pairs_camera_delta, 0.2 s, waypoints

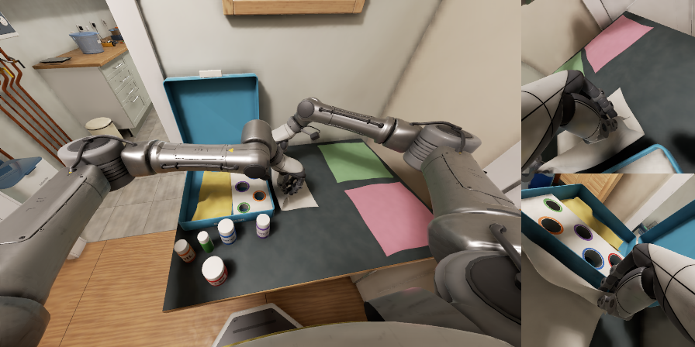R 52 -63 715, -8 64 76, -98 8 -17, 0, tips 17 39 134, 25 54 135, 6 53 136, -11 51 132. L 92 58 586, -4 70 72, -99 9 -14, 0, tips 18 -45 132, 24 -61 135, 7 -57 136, -11 -53 131. Base. Head -12 46. Camera 543, 0 -69 -72

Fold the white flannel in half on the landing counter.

R: position x=+9 y=+1 z=+4 rotation rx=-1.1 ry=-2.6 rz=+2.5 thumb thumb_x=+2 thumb_y=+19 thumb_z=-7 index index_x=-3 index_y=-10 index_z=-4 middle middle_x=+0 middle_y=-8 middle_z=-4 ring ring_x=+0 ring_y=+0 ring_z=+0 | L: position x=+12 y=+3 z=+4 rotation rx=-0.6 ry=-3.3 rz=+3.2 thumb thumb_x=+1 thumb_y=-14 thumb_z=-6 index index_x=-1 index_y=+11 index_z=-4 middle middle_x=-1 middle_y=+9 middle_z=-5 ring ring_x=+0 ring_y=+0 ring_z=+0 | base forward=+0 left=+0 turn_left=+0.0
